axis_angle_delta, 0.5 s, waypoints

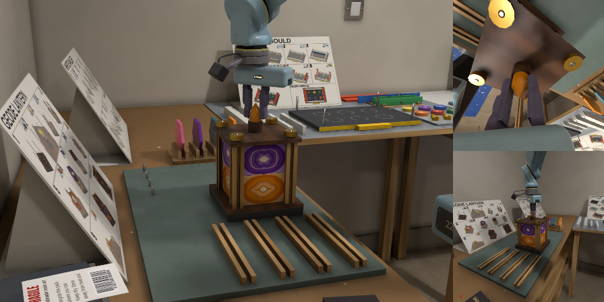R 516 -238 203, 0 0 -100, 72 -70 0, 21. Base. Camera 804 655 406, -25 -92 -29, -97 26 0

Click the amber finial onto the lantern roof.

position: 0.0 0.0 0.0; gripper: 4.5
base: 0.0 0.0 0.0
